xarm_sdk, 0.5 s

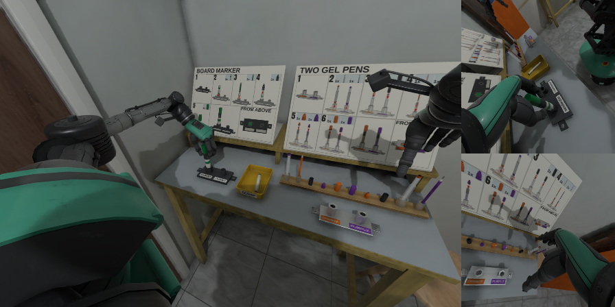R 595 33 227, 0 0 -100, 100 0 0, 96, tips 15 -12 123, 21 106 124, 4 106 125, -13 107 122, -28 104 102. L 419 565 99, -1 1 -100, -33 94 1, 25, tips 15 -27 124, 24 -67 125, 6 -67 125, -10 -42 57, -22 -40 52. Base. Camera 127 66 493, 53 62 -58, 71 -70 -10
right.set_servo_cartesian([595.2, 33.2, 227.5, -180.0, 0.0, 90.0])
right.set_gripper_position(850)
right.move_thumb(14.9, -12.0, 123.1)
right.move_index(21.1, 105.6, 124.2)
right.move_middle(3.9, 106.3, 125.3)
right.move_ring(-12.6, 106.7, 121.6)
right.move_little(-28.2, 104.3, 102.2)
left.set_servo_cartesian([419.5, 565.3, 99.2, 179.2, -0.3, -160.7])
left.set_gripper_position(223)
left.move_thumb(15.5, -27.0, 124.0)
left.move_index(24.3, -67.2, 124.9)
left.move_middle(6.2, -67.2, 125.1)
left.move_ring(-9.8, -41.5, 57.4)
left.move_little(-21.7, -40.4, 52.0)
base.move(0.0, 0.0, 0.0)

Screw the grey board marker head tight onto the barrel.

right.set_servo_cartesian([595.6, 32.5, 227.2, -180.0, 0.0, 90.0])
left.set_servo_cartesian([419.0, 563.4, 100.4, 180.4, 0.0, -99.9])
left.set_gripper_position(233)
left.move_thumb(15.5, -26.4, 124.5)
left.move_index(23.5, -67.2, 125.9)
left.move_middle(6.2, -68.0, 125.7)
left.move_ring(-9.8, -40.4, 63.4)
left.move_little(-20.9, -39.2, 57.3)
base.move(0.0, -0.1, 0.0)
